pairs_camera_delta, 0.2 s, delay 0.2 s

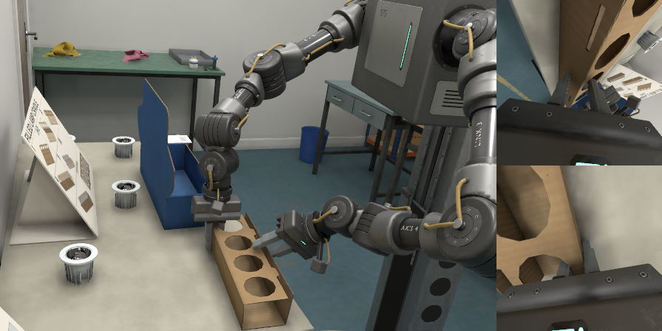R -86 192 1142, -9 95 30, -95 0 -31, 15. L 36 187 1048, -77 40 50, -63 -61 -49, 33. Base. Camera 633, 11 -92 -38

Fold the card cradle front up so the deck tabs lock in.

R: position x=+1 y=+7 z=+3 rotation rx=+0.1 ry=-0.8 rz=-0.5 grip=-15 | L: position x=-6 y=+4 z=+0 rotation rx=-0.2 ry=-0.3 rz=+0.5 grip=-3 | base forward=+0 left=+0 turn_left=+0.0
